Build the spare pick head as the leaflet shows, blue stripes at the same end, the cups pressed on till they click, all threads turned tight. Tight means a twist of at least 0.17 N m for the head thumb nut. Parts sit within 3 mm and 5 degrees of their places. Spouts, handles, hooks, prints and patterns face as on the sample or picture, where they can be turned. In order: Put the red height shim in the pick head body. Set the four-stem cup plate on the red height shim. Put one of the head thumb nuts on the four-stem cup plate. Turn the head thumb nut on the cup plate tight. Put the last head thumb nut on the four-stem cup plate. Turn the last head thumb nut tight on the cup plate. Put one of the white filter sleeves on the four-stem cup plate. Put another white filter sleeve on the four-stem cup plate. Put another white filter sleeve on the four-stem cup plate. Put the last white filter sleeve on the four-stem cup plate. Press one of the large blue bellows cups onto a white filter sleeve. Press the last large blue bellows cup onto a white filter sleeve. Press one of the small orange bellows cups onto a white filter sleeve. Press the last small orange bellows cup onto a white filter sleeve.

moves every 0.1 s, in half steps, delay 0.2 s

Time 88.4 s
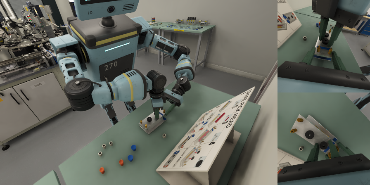C537 R511630372500600499494501600032e439569345 L518634379431537438433500575054e569593486

R501500502500596500500
R498500501502614499500
R498500501502616499500
R500500500500616500500
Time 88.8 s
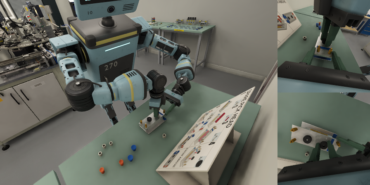C537 R511630372500600499549501587024e439570345 L518634379431537438434500575054e569593486

R500500500500616500500
R500500500502616499500
R500500500499614498500e497504500
R500500500499614498500
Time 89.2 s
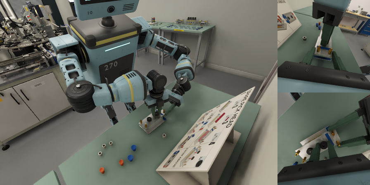C537 R511630372500600499598501518024e439573345 L518634379431537438434500575054e569593486

R500500500499616498500
R500502500499616498500
R500500500499616498500
R500500500499616498500
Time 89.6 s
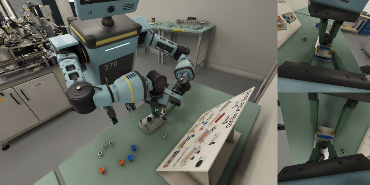C537 R511630372500600500578500437024e439575346 L518633379431537438434500575054e569593486

R500500500499614498500
R500500500499614498500
R500500500499616498500
R500500500497616500500
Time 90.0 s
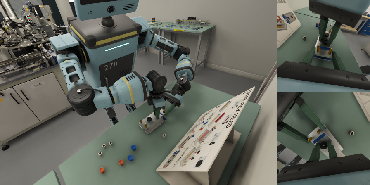C537 R511630372500600500491500400024e438578346 L518633379431537438434500575054e569593486

R500500500497616500500
R500500500497614500500
R500500500498614501500
R501500502498616501500
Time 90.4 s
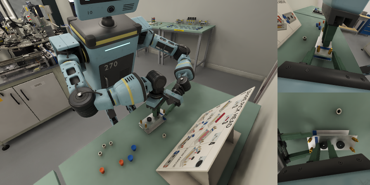C537 R511630372500600500425500434024e438582347 L518633379431537438434500575054e569594486

R500500500498616501500
R498500501498614501500
R498500501500616500500e502512506
R500498500500616500500
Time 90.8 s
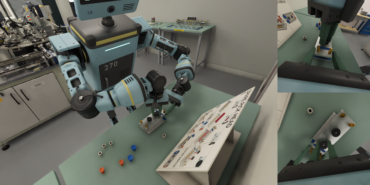C537 R511630372500600499401501515024e438586349 L518634379431537438434500575054e569593486

R500498500500608500500
R500498500500566500500
R501498502500524500500
hold
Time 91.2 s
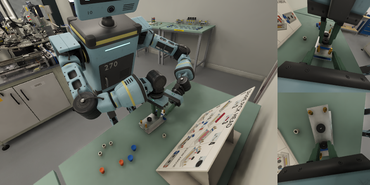C537 R511630371500600499436501577024e438589350 L518634379431538438434500575054e569593486

hold
R500498500500450500510
R500498500500400500508
R500500500500384500500
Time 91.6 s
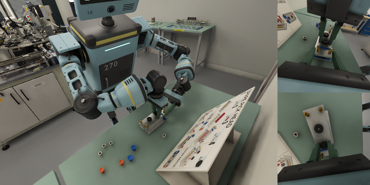C537 R511630372500600499427500568031e438588350 L518634379431538438433500575054e569593486

R498502501500384500500
R499500498500384500500
R499500498498384501500
R500500500498384501500
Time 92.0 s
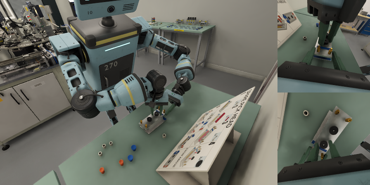C537 R511630372500600499401500487032e438583348 L518634379431538438433500575054e569593486

R500500500501384502500
R500500500501384502500
R500500500500382500500
R500500500500384500500
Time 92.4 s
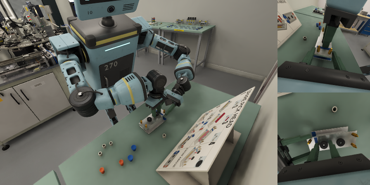C537 R511630372500600499447499415032e438579347 L518634379431538438433500575054e569593486

R498500501500384500500
R500500500500384500500
R500500500500382500500
R500500500501382502500
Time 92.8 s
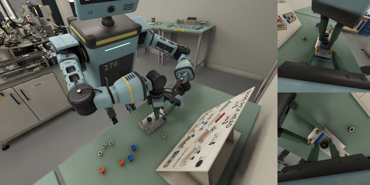C537 R511630372500600499531499405032e438576346 L518634379431538438433500575054e569593486

R500500500501384502500
R500500500500384500500
R500500500500384500500
R500500500500384500500
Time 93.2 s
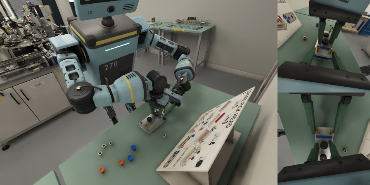C537 R511630372500600499597500475032e439574345 L518634379431538438433500575054e569593486

R500500500500382500500
R500500500500384500500
R500500500500384500500
R500500500500382500500
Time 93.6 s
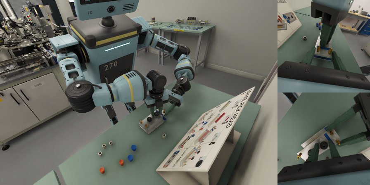C537 R511630372500600499587500549032e439571345 L518634379431538438433500575054e569593486

R500498500498382501500
R499500498498384501500
R500500500501392502500
R500500500501432502500
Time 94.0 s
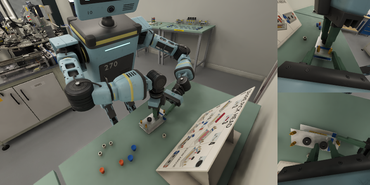C537 R511630372500600499517501599032e439569345 L518634379431538438433500575054e569593486

R500500500500476500500
R500500500
hold
R500500500500508500468
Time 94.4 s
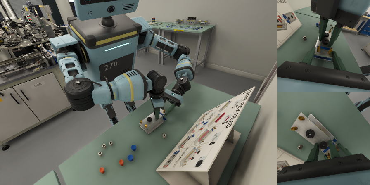C537 R511630372500600499487500599032e439569345 L518634379431538438433500575054e569593486

R500500500500548500500
R501500502500592500500
R501500502500614500500
R500500500499618498500
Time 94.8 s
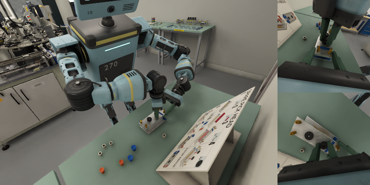C537 R511630372500600499522501597024e439570345 L518634379431537438433500575054e569593486

R500500500499616498500
R500500500500616500500
R500500500500618500500
R500500500499618498500
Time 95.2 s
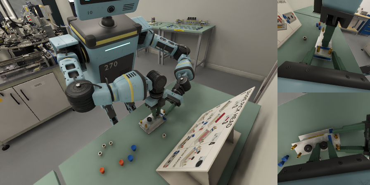C537 R511630372500600500594500535024e439572345 L518634379431538438433500575054e569593486

R500500500499616498500
R500500500499616498500e498504501
R500500500500618500500
R500500500500618500500
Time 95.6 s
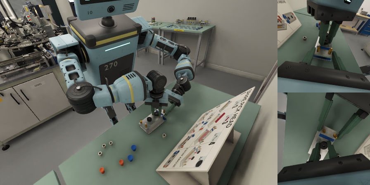C537 R511630372500600500591500459024e439574346 L518633379431538438434500575054e569593486

R500500500499616498500
R498500501499616498500
R498500501500616500500
R500500500500616500500
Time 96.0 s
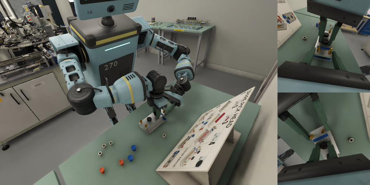C537 R511630372500600500526500404024e438577346 L518633379431538438434500575054e569593486

R500500500497618500500
R500500500498618501500
R500500500500616500500
R498500501498616501500
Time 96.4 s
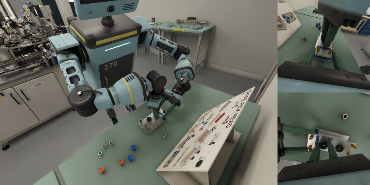C537 R511630371500600500442500419024e438580347 L518634379431538439434500575054e569593486

R498500501498616501500
R500500503500616500500
R501498502500618500500
R501498502500618500500
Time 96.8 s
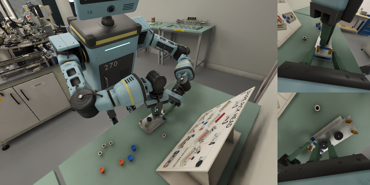C537 R511631371500600500400500493024e438584348 L518634379431538439434500575054e569593486

R501498502500616500500e502514506
R501498502500608500500
R500498503500568500500
R500498503500526500500
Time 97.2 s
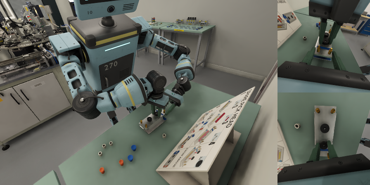C537 R511631371500600499434500575024e438588350 L518634379431538438434500575054e569593486

hold
R501498502
R501498502500490500510
R501498502500448500508
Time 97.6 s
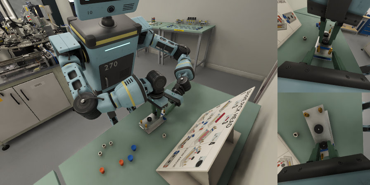C537 R511631372500600499438500579024e438589350 L518634379431538438434500575054e569593486

R500500500500406500500
R499500498500388500500
R499500498498384501500
R499500498498382501500
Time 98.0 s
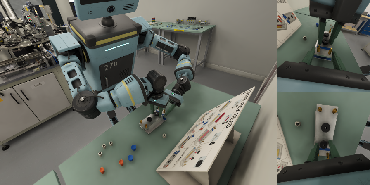C537 R511630372500600500405500531032e438586349 L518634379431538438433500575054e569593486

R500500500501384502500
R500500500501384502500
R499500498500384500500
R500500500500382500500
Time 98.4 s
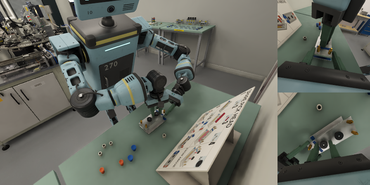C537 R511630372500600499415499447032e438581347 L518634379431538438433500575054e569593486

R500500500500382500500
R500500500500384500500
R498500501500384500500
R500500500500382500500
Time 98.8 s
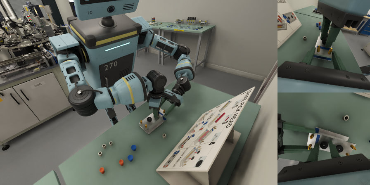C537 R511630372500600499488499401032e438578346 L518634379431538438433500575054e569593486

R500500500500382500500
R500500500501384502500
R500500500501384502500
R500500500500384500500
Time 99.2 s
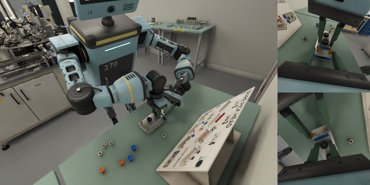C537 R511630372500600500577500436032e438575346 L518634379431538438433500575054e569593486

R500500500500382500500
R500500500500382500500
R500500500500384500500
R500500500500384500500
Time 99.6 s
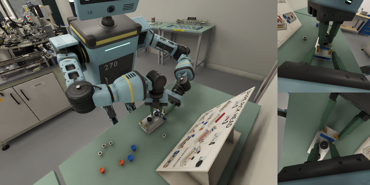C537 R511630372500600499600500508032e439572345 L518634379431538438433500575054e569593486

R500500500500384500500
R500500500500384500500
R500498500498382501500
R500500500498382501500
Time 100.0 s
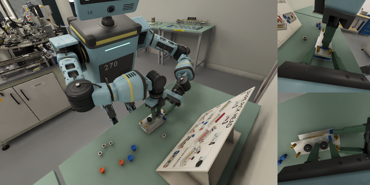C537 R511630372501600500558500582032e439570345 L518634379431538438433500575054e569593486

R500500500501390502500
R500500500501432502500
hold
R500500500
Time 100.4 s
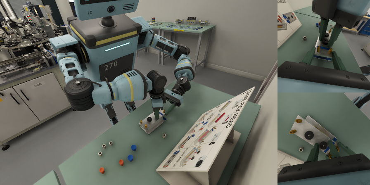C537 R511630372500600500488500599032e439569345 L518634379431538438433500575054e569593486

hold
R500500500500508500468
R500500500499548498500
R500500500499592498500
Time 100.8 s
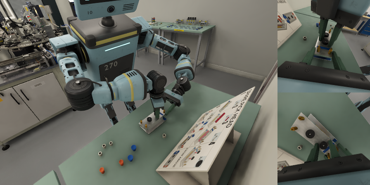C537 R511630372500600500489500599031e439569345 L518634379431538438433500575054e569593486

R500500500500614500500
R500500500500618500500
R500500500499616498500
R500500500499616498500
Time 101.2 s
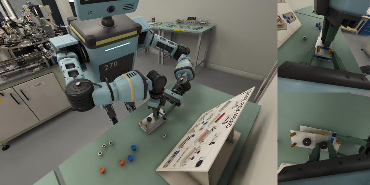C537 R511630372500600500562501579024e439571345 L518634379431538438434500575054e569593486

R500500500500616500500
R500500500500618500500e498504501
R500500500499618498500
R500500500499618498500
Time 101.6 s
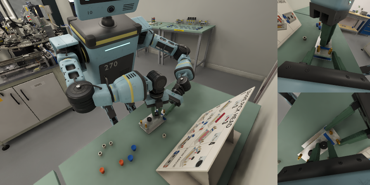C537 R511630372500600500600500502024e439573345 L518634379431538438434500575054e569593486

R500502500500616500500
R500502500500616500500
R500502500499616498500
R500502500499616498500
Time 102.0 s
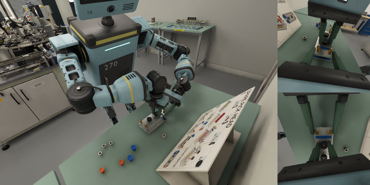C537 R511631372500600500565500424024e438575346 L518634379431538438434500575054e569593486

R498502501500618500500
R498502501500618500500
R500502500497616500500
R500502500498616501500
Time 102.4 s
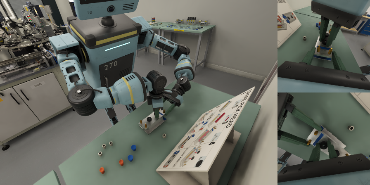C537 R511631372500600500482500402024e438578346 L518634379431538438434500575054e569593486

R500502500500618500500
R500502500498616501500
R498502501498616501500
R500502503500618500500
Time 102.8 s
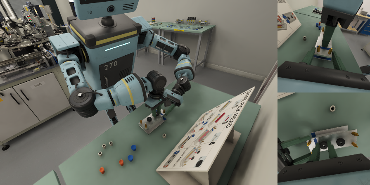C537 R511631371500600500413500451024e438582348 L518634379431537438434500575054e569593486

R501500502500618500500e501512504
R501500502500616500500
R501500502500616500500
R501500502500610500500
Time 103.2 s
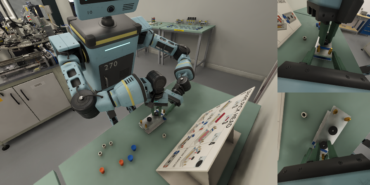C537 R511631371500600500407500536024e438586349 L518634379431538438434500575054e569593486

R500500500500568500500
R500500500500524500500
hold
hold
